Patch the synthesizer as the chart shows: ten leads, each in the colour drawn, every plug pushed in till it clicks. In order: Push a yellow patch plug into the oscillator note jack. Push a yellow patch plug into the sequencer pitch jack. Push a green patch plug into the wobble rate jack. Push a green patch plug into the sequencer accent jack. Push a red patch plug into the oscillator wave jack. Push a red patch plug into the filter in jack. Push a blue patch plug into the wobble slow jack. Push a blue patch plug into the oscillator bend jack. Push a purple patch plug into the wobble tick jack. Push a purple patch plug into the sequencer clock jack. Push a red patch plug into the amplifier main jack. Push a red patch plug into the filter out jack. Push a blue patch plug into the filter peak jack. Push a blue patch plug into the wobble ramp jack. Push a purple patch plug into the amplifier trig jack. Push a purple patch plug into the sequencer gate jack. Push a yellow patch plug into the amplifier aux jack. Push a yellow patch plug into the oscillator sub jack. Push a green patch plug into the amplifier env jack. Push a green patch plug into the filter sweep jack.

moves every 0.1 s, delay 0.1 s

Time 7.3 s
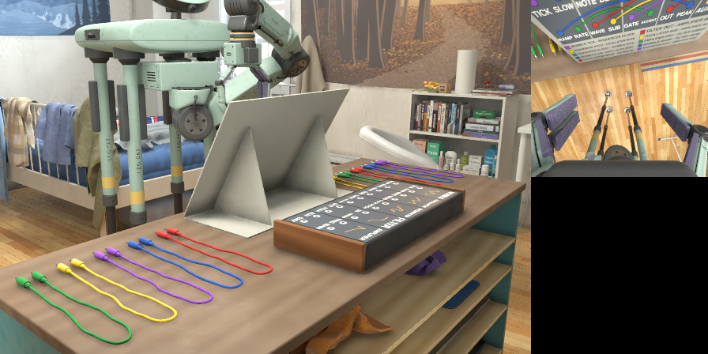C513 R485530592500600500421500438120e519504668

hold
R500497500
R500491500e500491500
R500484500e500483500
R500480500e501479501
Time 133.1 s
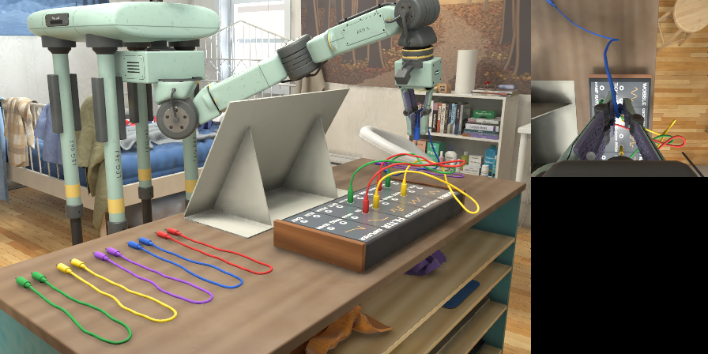C513 R584538538512598513575500434010e522502599

hold
hold
hold
R500500500
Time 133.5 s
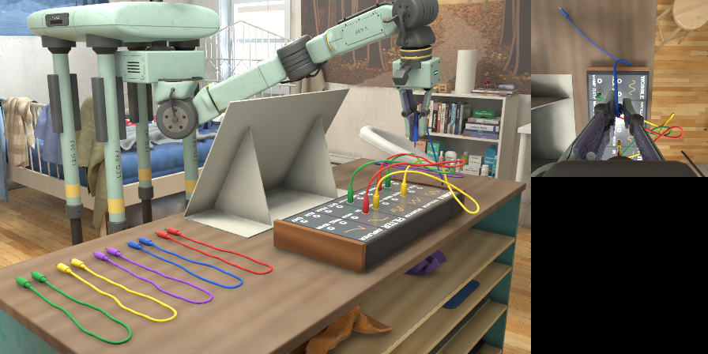C513 R582538535512598513575500434010e521502596

hold
R500502499
R501511498e499499502
R502527496500501499500e500498505
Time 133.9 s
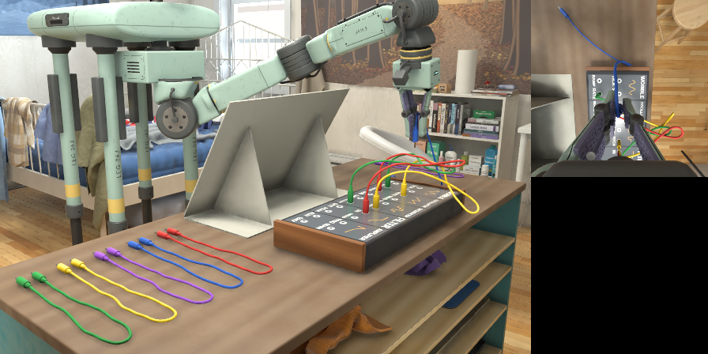C513 R582539535512598513575499434010e521503596

R501541497e500497508
R500547500e501497509
R499542503500499501500e499497508
R499526504e500498505
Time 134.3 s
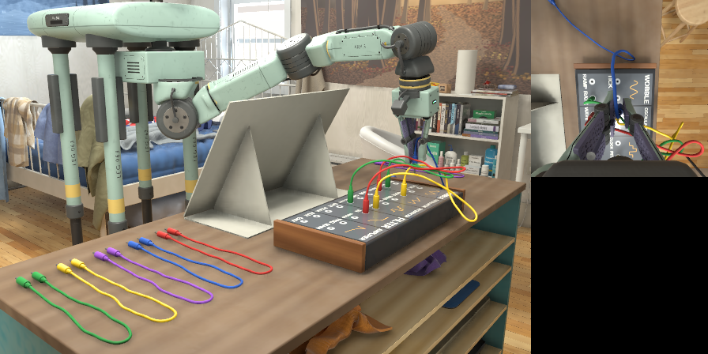C513 R582555534513598513575499433010e521502598

R499511502499500501500e501500503
Re501500501
hold
hold
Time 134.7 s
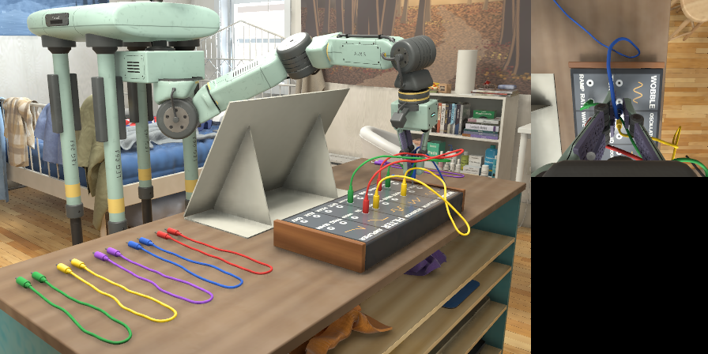C513 R582560535512599513575500434010e521501600

hold
R500502500501500500500
R500504500e503506500
hold
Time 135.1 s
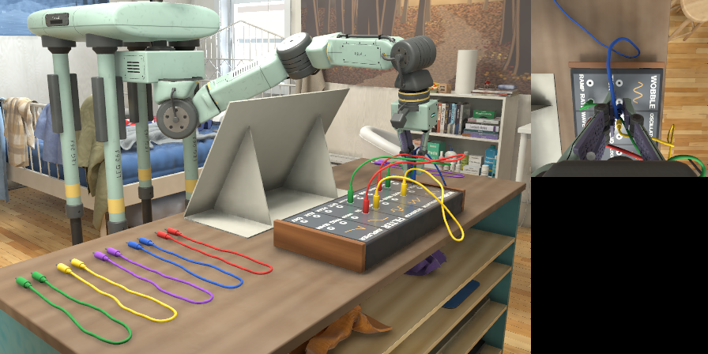C513 R582560535512598513575500434010e521501599

hold
hold
hold
hold
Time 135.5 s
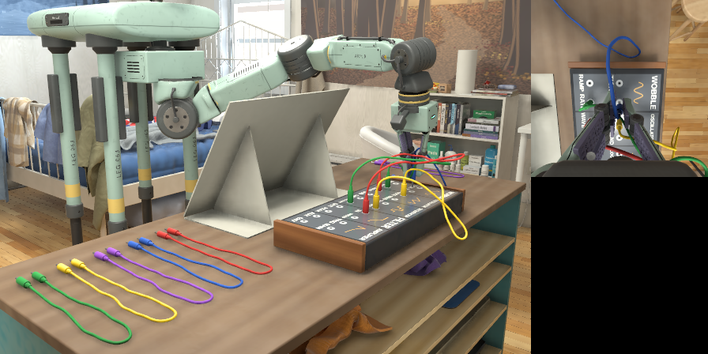C513 R582561535512598514575500434010e522503600

hold
hold
hold
R500502500
R499504501
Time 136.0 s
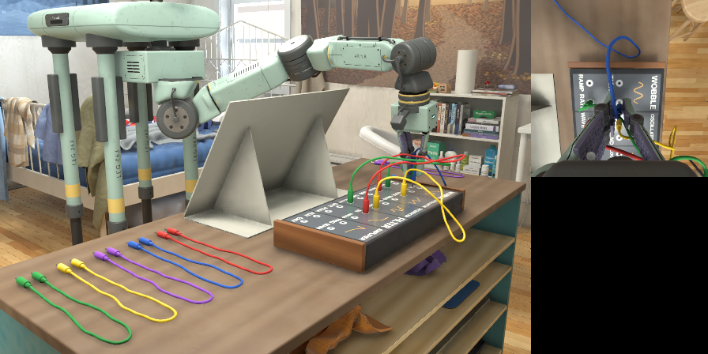C513 R582561535512598514575500434010e522503600

R499507501
R500507501
R500507501
R500507501
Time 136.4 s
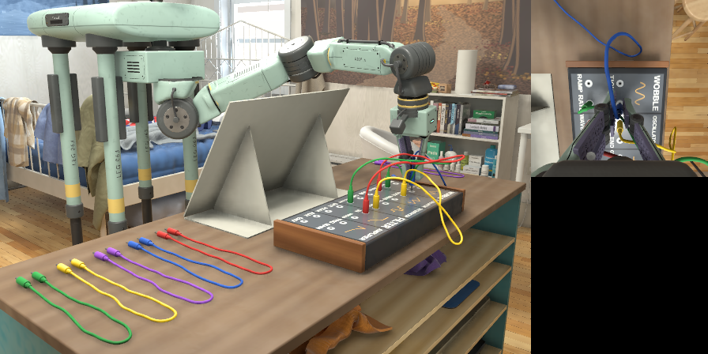C513 R582563535512598514575500434010e522503600

R500508500
R500509500500500501500
R500509500
R500508500
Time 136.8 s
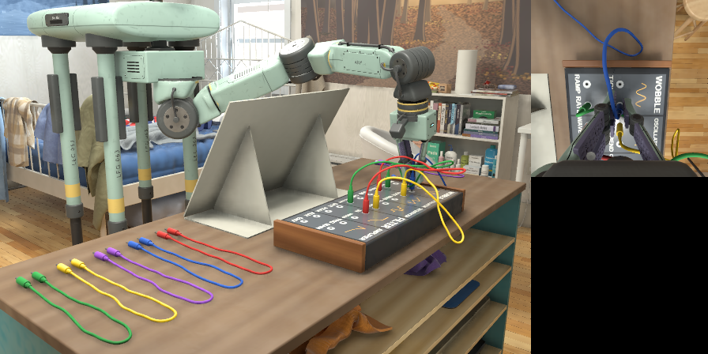C513 R582565535512598513575500434010e523505601

R500509500
R500510500
R500511500
R500512500
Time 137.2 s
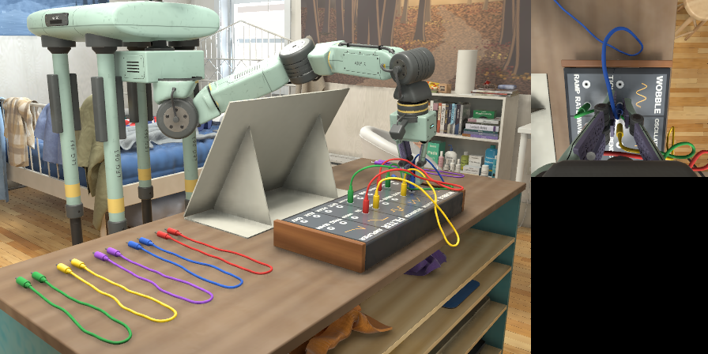C513 R582566535512598513575500434010e523505601

R500510500
R499510500
R499511500
R500513500
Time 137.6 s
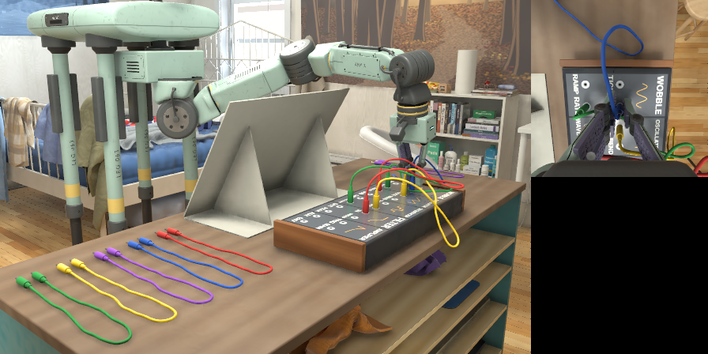C513 R582567535512598513575499434010e523506601

hold
hold
R500505500
R500507500501500501531e502506502
Re503507502
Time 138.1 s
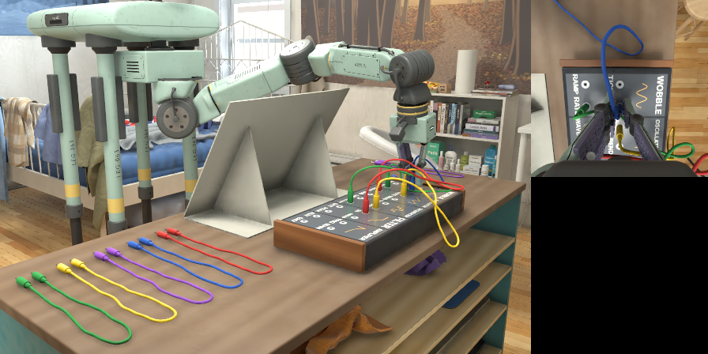C513 R582567535512598513575500434010e523506601

hold
hold
hold
hold
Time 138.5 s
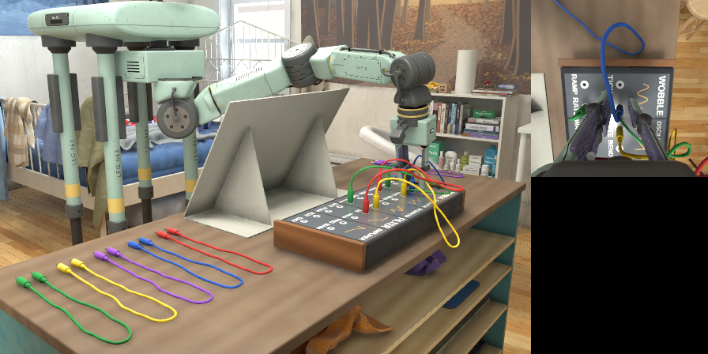C513 R582568535511598513575500434032e524507601

R500500501
R503493504e501503503
R506481506e500502503
R505464505
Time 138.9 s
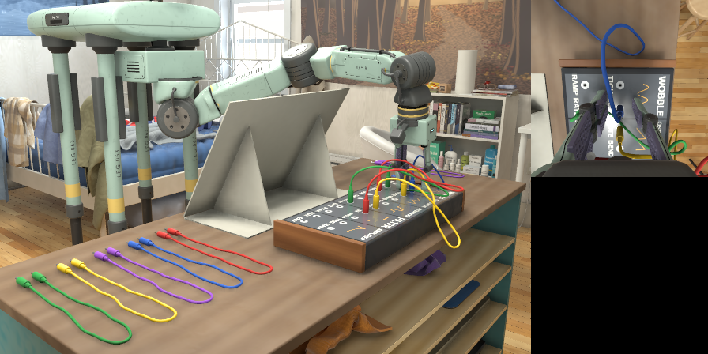C513 R582567535511598514575501434041e524508602

R502450502
R499445499
R498447497
R499457497e489484483
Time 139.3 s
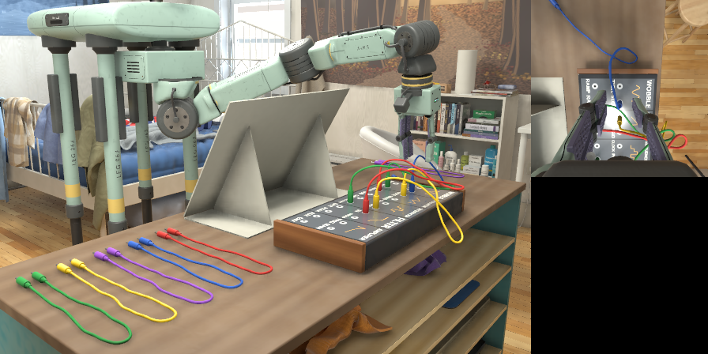C513 R584550537511598513575500434041e522504599

R499470498
R499485499
R500496500
hold
